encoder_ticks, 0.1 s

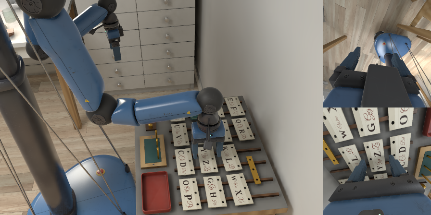R joints 22 7 97 0 -104 -99, 450 -367 47, 0 0 -100, -97 23 0, 66. L joints 18 -21 133 0 -111 -18, 281 280 91, 0 0 -100, 0 -100 0, 94. Torso joints 720. Base. Camera 142 -1017 880, 19 73 -66, 95 -29 -5
2302,2133,3148,2050,862,921,66,2248,1804,3560,2048,780,1848,94,720,0,0,2048

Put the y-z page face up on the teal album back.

2302,2133,3142,2050,868,924,66,2250,1804,3559,2048,781,1846,94,720,0,0,2048
